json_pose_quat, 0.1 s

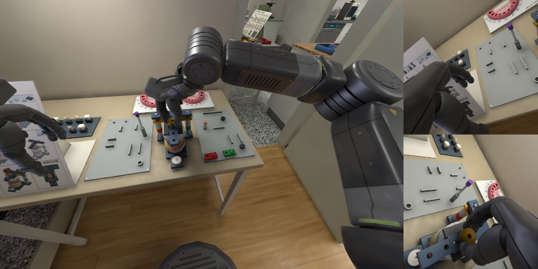R 500 1 970, 0 -1 -100, 77 64 -1, 21, tips 15 29 124, 24 64 126, 6 66 125, -10 41 61, -21 40 55. L 393 248 1013, 1 0 -100, -99 -17 -1, 74, tips 15 -2 124, 24 -91 126, 7 -92 125, -10 -40 66, -21 -39 59. Base. Camera 172 -17 1246, 67 -16 -73, -20 -98 4
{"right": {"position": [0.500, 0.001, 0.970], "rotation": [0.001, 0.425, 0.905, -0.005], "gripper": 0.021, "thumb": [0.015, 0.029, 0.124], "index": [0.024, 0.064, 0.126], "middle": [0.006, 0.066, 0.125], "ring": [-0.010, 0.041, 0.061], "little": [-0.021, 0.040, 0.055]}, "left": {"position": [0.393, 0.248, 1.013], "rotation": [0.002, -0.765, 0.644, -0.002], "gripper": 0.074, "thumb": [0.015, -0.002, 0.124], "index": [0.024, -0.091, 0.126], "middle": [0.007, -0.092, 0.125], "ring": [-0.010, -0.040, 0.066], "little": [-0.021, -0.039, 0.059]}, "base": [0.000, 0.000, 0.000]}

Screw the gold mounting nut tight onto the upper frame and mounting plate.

{"right": {"rotation": [-0.002, 0.635, 0.772, -0.002], "gripper": 0.006, "thumb": [0.017, 0.043, 0.120], "index": [0.023, 0.057, 0.123], "middle": [0.006, 0.058, 0.122], "ring": [-0.010, 0.041, 0.059], "little": [-0.021, 0.040, 0.054]}, "left": {"rotation": [0.003, -0.765, 0.644, -0.002], "gripper": 0.075}}
